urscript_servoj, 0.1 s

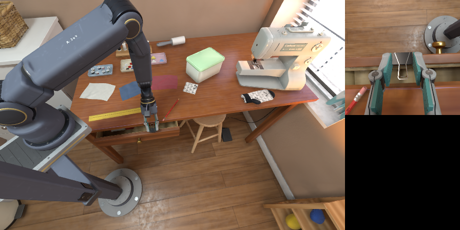R joints 25 66 16 111 -66 46 5, 376 -144 757, -37 -36 -86, -70 71 0, 31. Camera 166 -419 1393, 44 31 -84, 58 -81 0
servoj([0.4292, 1.1488, 0.2872, 1.9397, -1.1598, 0.8044, 0.0806])
rq_move(172)

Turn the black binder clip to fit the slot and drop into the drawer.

servoj([0.4218, 1.1701, 0.2903, 1.9169, -1.1551, 0.8045, 0.0782])
rq_move(189)
